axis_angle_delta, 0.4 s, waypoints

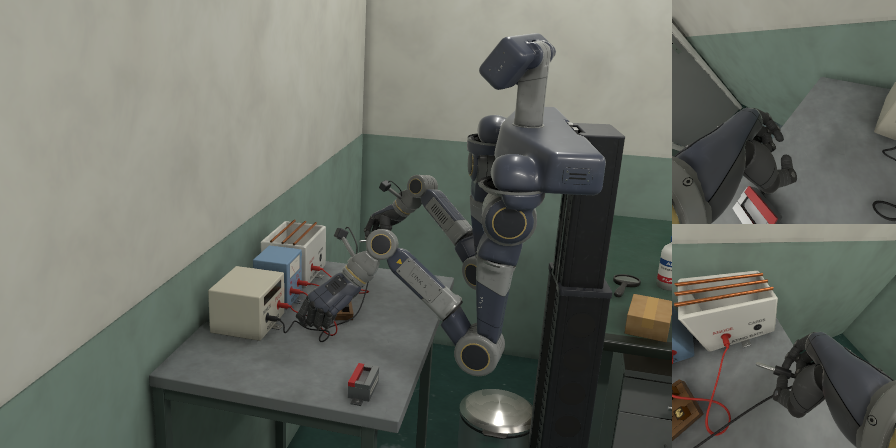R 388 -421 112, 31 33 -89, 56 -82 -11, 3, tips 18 34 106, 19 58 108, 6 45 63, -10 42 56, -22 41 51. L 471 158 133, 24 -24 -94, -70 -71 0, 12, tips 17 -28 106, 17 -67 108, 7 -43 74, -10 -40 66, -22 -39 59. Base. Camera 269 1621 874, 10 -94 -32, -99 -12 2

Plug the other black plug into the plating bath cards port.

right position: 4.1 -2.0 -1.1; rotation: 0.05 0.10 -0.99 27.2; gripper: 0.0; thumb: 0.1 0.3 -0.1; index: 0.1 -0.5 -0.3; middle: 0.0 0.0 0.1; ring: 0.0 0.0 0.0; little: 0.1 -0.1 0.1
left position: 0.0 0.0 0.0; gripper: 1.2; thumb: 0.0 0.1 0.0; index: 0.0 0.0 0.0; middle: 0.0 0.0 0.0; ring: 0.0 0.0 0.0; little: 0.0 0.0 -0.1
base: 0.0 0.0 0.0
